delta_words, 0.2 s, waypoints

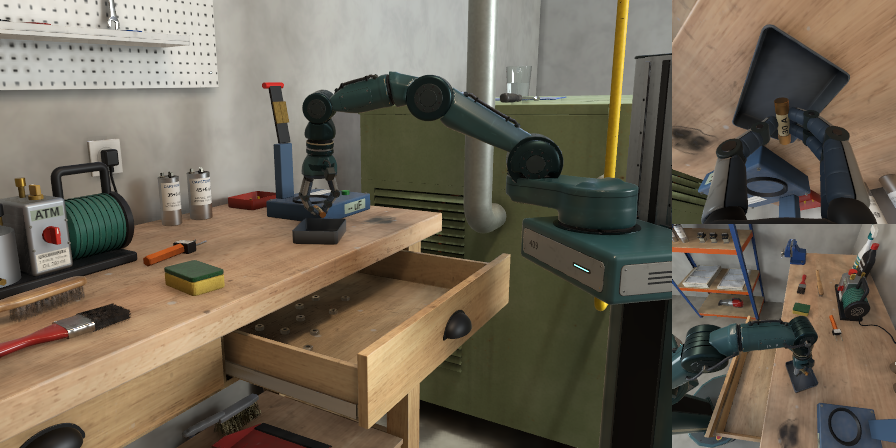R -44 256 1282, -5 99 13, -94 0 -35, 8, tips 0 -12 122, 10 10 123, -10 11 123. Camera 1203, -1 22 97, 100 2 0

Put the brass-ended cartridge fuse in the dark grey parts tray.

R right 2 down 18 near 2 close 8t500508497i500495498m500495498
